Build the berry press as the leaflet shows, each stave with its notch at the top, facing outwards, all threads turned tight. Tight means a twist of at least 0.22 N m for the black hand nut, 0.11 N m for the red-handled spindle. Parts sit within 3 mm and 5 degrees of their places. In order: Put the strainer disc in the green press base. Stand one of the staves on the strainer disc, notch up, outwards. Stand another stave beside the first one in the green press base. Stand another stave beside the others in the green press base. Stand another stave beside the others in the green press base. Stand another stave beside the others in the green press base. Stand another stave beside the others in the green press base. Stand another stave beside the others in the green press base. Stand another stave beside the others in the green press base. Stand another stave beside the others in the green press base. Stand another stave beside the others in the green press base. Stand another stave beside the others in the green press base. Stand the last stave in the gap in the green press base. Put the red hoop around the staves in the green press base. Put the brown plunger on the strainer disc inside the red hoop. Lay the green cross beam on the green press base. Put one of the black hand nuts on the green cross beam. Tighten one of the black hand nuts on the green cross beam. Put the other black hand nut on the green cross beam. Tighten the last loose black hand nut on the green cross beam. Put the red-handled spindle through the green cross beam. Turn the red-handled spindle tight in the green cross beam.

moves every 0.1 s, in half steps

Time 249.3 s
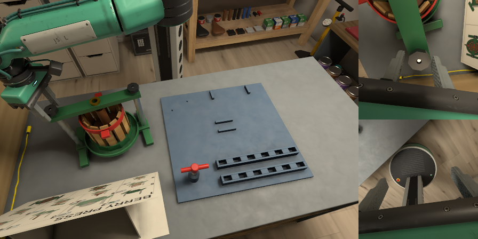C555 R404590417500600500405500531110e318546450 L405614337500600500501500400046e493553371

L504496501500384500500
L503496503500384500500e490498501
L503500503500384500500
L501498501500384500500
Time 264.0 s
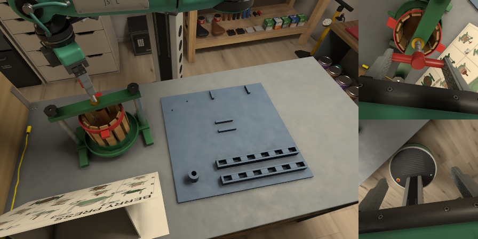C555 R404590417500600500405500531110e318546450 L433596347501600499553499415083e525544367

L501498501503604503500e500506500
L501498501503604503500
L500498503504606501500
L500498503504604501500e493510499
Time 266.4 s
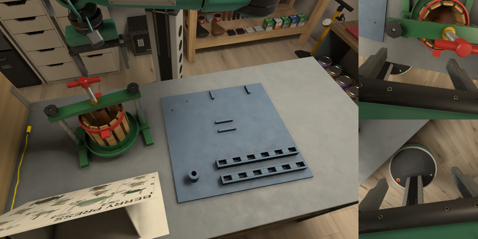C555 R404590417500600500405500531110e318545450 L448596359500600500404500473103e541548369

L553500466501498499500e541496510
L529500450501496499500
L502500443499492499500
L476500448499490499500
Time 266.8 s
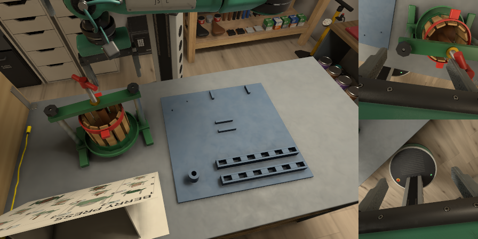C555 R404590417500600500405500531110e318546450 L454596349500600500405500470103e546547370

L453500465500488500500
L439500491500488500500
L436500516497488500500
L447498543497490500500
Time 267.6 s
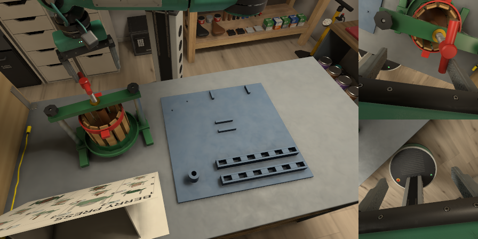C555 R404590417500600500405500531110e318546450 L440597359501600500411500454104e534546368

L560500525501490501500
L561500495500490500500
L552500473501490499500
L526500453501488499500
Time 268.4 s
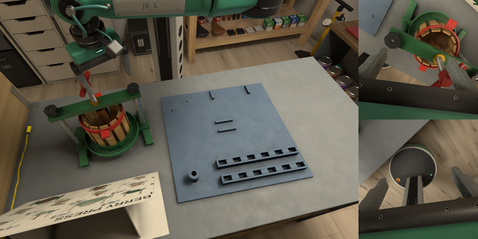C555 R404590416500600500405500531110e318546450 L448598348500600501420501440103e539548368

L434500516497488500500
L448500544499488501500
L467498563499490501500
L496498569500490500500
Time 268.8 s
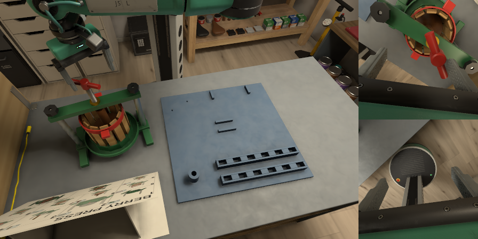C555 R404590416500600500405500531110e318546450 L436598356500600500425500433103e530547367

L522498563500490500500
L544500546500490500500e538498504
L560500525500488500500e557496508
L561500495500488500500
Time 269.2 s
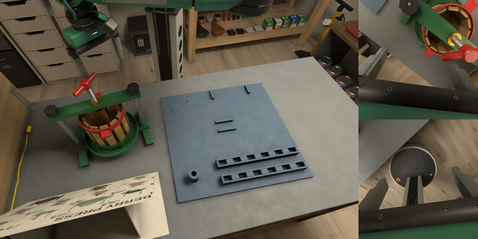C555 R404590417500600500405500531110e318545450 L444598365500600499431500428103e538547368

L549500470501488501500
L526498450501490501500
L501502442501490499500
L471500449500488497500
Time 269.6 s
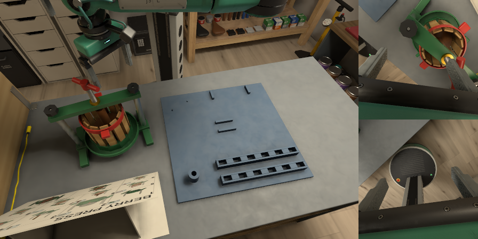C555 R404590417500600500405500531110e318546450 L450598356500600501437500422103e543548369

L449500464499488499500
L438500489499490501500e436494491
L435500515499490501500
L445498541499488501500
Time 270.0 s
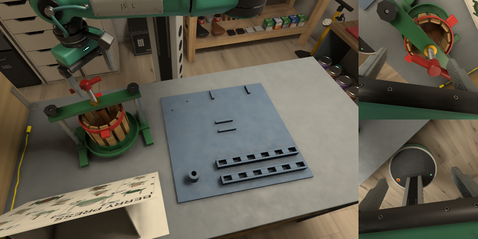C555 R404590416500600500405500531110e318546450 L438599352500600500444501417103e530547367

L462498561500488500500
L492498568500490500500
L522498563499490501500
L546500548500490500500
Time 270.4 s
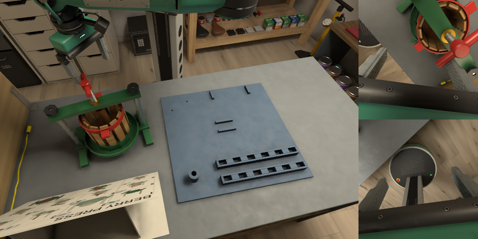C555 R403590417500600500405500531110e318546450 L434599365500600500451500413104e529547367

L560500522500490500500
L558500492500488500500
L548500468500490500500e544500507
L526500450501494499500e517498503
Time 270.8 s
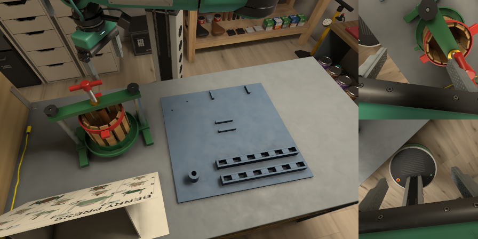C555 R404590417500600500405500531110e318546450 L446599364500600500458500409103e539548368

L504500439e493500499
L477502446500498500500e469504495
L457502458e453502493
L457498455
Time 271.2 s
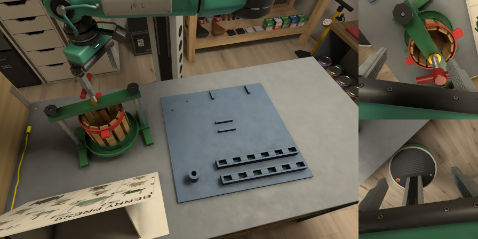C555 R404590416500600500405500531110e318546450 L442600353500600501460501408103e535548368

L470496451
L479498468
L483500489
L480498506
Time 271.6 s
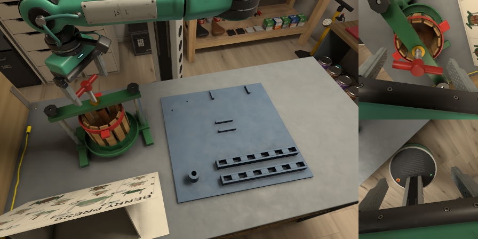C555 R404590416500600500405500531110e318546450 L436600346500600501460501408103e528548367

L480496511
L487498510
L496498504
hold
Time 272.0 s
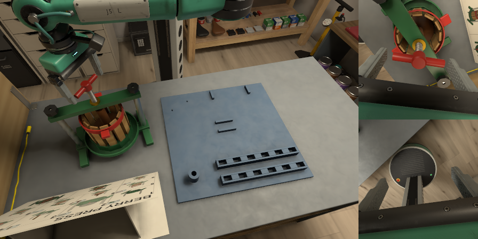C555 R404590417500600500405500531110e318546450 L433600347500600500460500408103e525548367

hold
hold
hold
L501498501500500500473
hold
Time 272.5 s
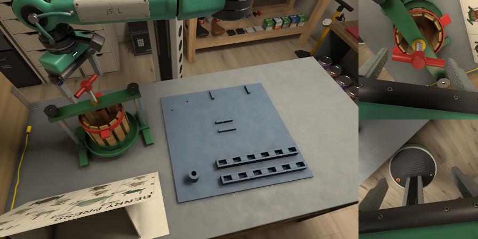C555 R404590417500600500405500531110e318546450 L433600347500600500460500408089e525548367

hold
hold
L503498503500520500500
L503500503500556500491e497498500
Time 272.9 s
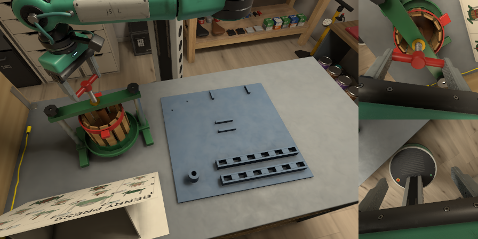C555 R404590417500600500405500531110e318546450 L433600347500600500455500411083e525548367

L503500503500570500500
L503500503501558501500
L503500503501546501500
L503500503501542501500
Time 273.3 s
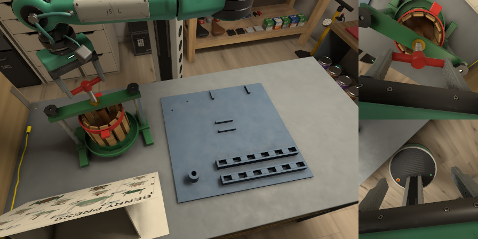C555 R404590417500600500405500531110e318546450 L433600347500600500421500439083e525548367

L503500503501542501500
L501500501501542501500
L501500501501532501500
hold
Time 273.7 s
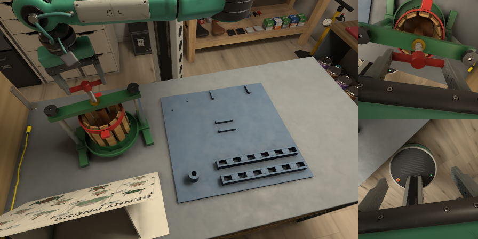C555 R404590417500600500405500531110e318546450 L433600347501600500407501464083e525549367

hold
L501498501500502500500
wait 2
L501498501500500500520
hold
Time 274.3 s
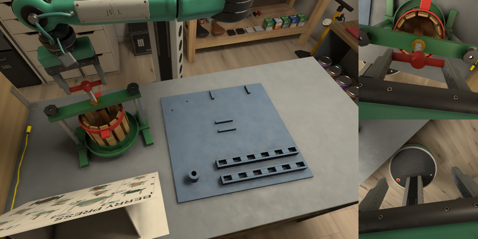C555 R404590417500600500405500531110e318546450 L433600347501600500406501465092e525549367

hold
L501498504
L501486504e501488501
L503460503
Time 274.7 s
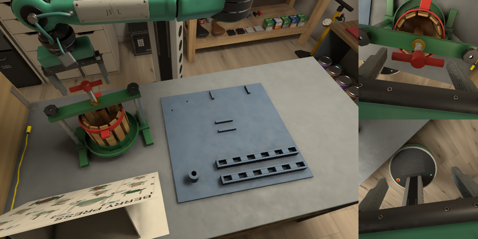C555 R404590416500600500405500531110e318546450 L433599347501600500406501465103e525548367

L503436508
L506418523
L512426551
L519448586e524474504
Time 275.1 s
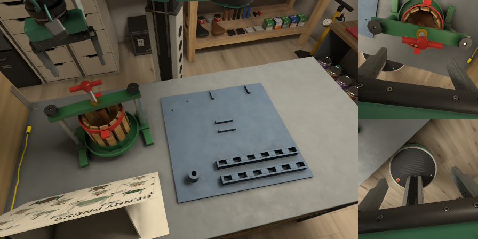C555 R404590416500600500405500531110e318546450 L434584352500600500406500465103e526541367

L525472612e530482504
L528484623e527486504
L525492609
L516494578
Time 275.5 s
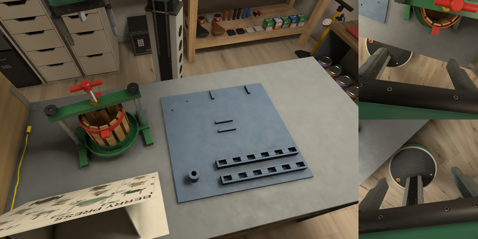C555 R404590417500600500405500531110e318546450 L439580375500600499406500465103e532537368

L510496547
L504498518501500501500
hold
hold
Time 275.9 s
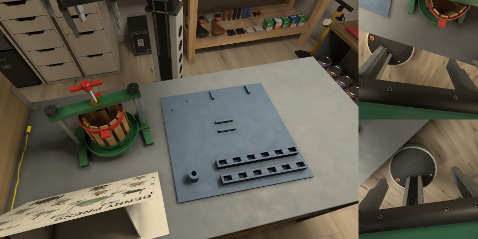C555 R404590416500600500405500531110e318546450 L440580381500600500406500465103e533537368

hold
hold
hold
hold
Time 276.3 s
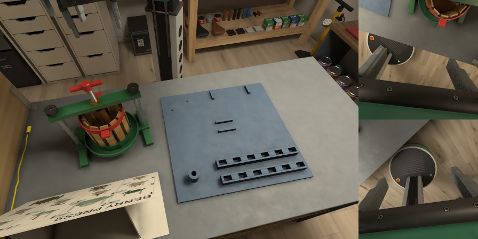C555 R404590417500600500405500531110e318546450 L440580381500600500406500465103e533537368

hold
hold
hold
hold
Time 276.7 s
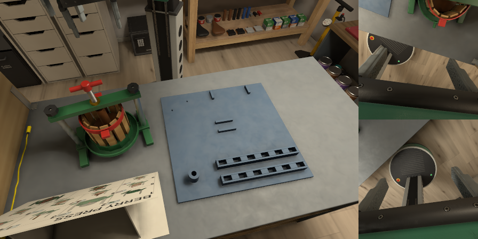C555 R404590417500600500405500531110e318546450 L440580381500600500406500465103e533537368

done
